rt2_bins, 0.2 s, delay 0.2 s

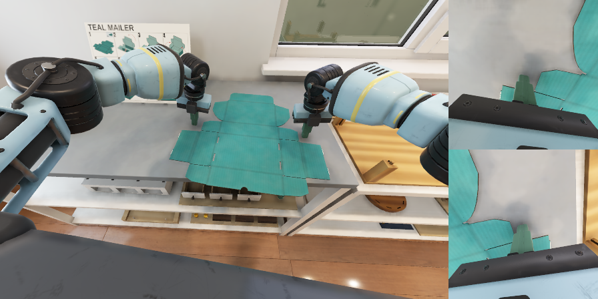R 666 -224 16, -1 -14 -99, 0 -99 14, 0. L 665 200 21, 0 13 -99, 1 -99 -13, 0. Base. Head 9 52. Camera 206 12 453, 61 9 -78, 15 -99 0

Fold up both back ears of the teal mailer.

0 128 128 126 128 128 128 255 128 128 126 128 128 128 255 128 128 128 128 128
